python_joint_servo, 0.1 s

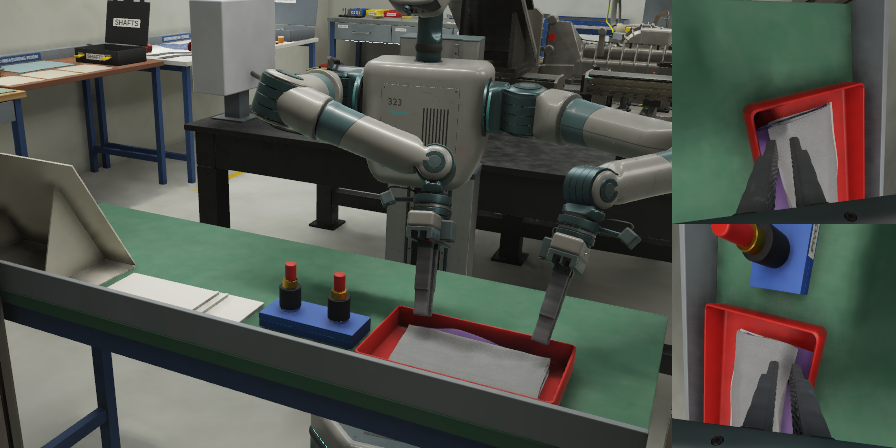R joints 100 -2 -107 88 -108 70 12, 665 146 62, 46 6 -89, -88 12 -45, 16. L joints 86 61 -88 103 -102 63 -55, 692 353 62, 42 -18 -89, 89 -12 45, 16. Torso joints 623. Base. Camera 1835 376 645, -89 -30 -34, -32 95 1
right.servo_j([1.747, -0.032, -1.866, 1.541, -1.888, 1.224, 0.214])
right.gripper.move(0.016)
left.servo_j([1.500, 1.063, -1.539, 1.796, -1.783, 1.097, -0.957])
left.gripper.move(0.016)
torso.move(0.623)
base.move(0.000, 0.000, 0.000)

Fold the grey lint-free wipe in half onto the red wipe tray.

right.servo_j([1.754, -0.022, -1.824, 1.496, -1.808, 1.221, 0.132])
left.servo_j([1.558, 1.034, -1.558, 1.745, -1.687, 1.150, -1.000])
torso.move(0.622)
